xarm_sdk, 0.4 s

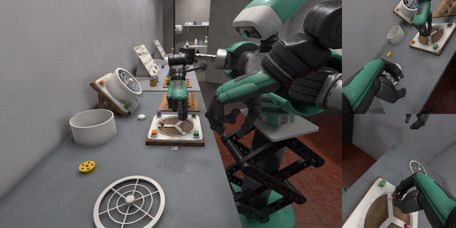R 417 68 941, -4 4 -100, 16 99 4, 5, tips 15 36 124, 23 57 126, 6 56 124, -10 42 58, -22 41 53. L 366 358 1048, 0 -1 -100, -82 58 0, 24, tips 15 -27 124, 24 -67 125, 6 -66 125, -10 -41 66, -21 -39 60. Camera 523 656 1237, -9 -90 -43, -99 11 -1
right.set_servo_cartesian([417.0, 68.1, 940.7, 177.9, -2.9, 170.6])
right.set_gripper_position(45)
right.move_thumb(14.9, 36.1, 124.2)
right.move_index(23.5, 56.5, 125.8)
right.move_middle(5.6, 55.9, 124.2)
right.move_ring(-9.8, 42.4, 57.5)
right.move_little(-21.9, 41.1, 52.5)
left.set_servo_cartesian([365.7, 357.6, 1048.0, -179.9, -0.5, -125.4])
left.set_gripper_position(213)
left.move_thumb(14.8, -27.4, 124.3)
left.move_index(24.2, -66.7, 125.4)
left.move_middle(6.2, -66.3, 125.3)
left.move_ring(-9.9, -40.7, 65.5)
left.move_little(-21.3, -39.1, 60.0)

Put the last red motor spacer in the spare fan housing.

right.set_servo_cartesian([421.1, 78.3, 922.8, 177.3, -2.7, 170.1])
right.set_gripper_position(0)
right.move_thumb(14.8, 41.5, 123.2)
right.move_index(23.5, 52.5, 124.8)
right.move_middle(5.6, 53.5, 123.0)
right.move_ring(-9.8, 42.4, 58.3)
right.move_little(-21.6, 41.0, 52.7)
left.set_servo_cartesian([365.5, 357.0, 1048.3, -179.9, -0.5, -125.4])
left.set_gripper_position(215)
left.move_thumb(14.9, -26.8, 124.3)
left.move_middle(6.1, -66.7, 125.3)
left.move_little(-21.3, -39.4, 59.7)
